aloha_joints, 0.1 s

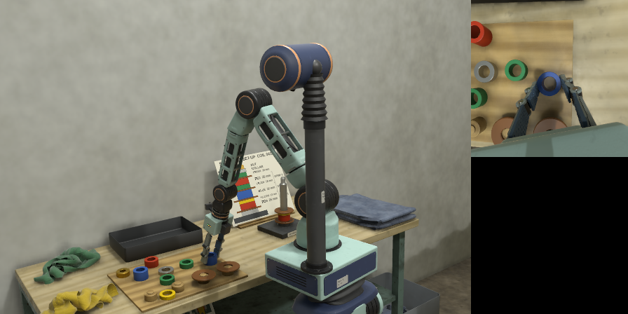R joints -13 32 -3 129 -2 0 5, 486 77 903, 34 4 -94, 12 -99 0, 51. Torso joints 423. Base. Camera -942 1148 1674, 74 -63 -22, -66 -75 -5
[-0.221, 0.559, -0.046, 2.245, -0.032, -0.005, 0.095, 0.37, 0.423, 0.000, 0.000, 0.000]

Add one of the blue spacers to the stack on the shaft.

[-0.221, 0.532, -0.046, 2.249, -0.032, 0.016, 0.095, 0.30, 0.423, 0.000, 0.000, 0.000]
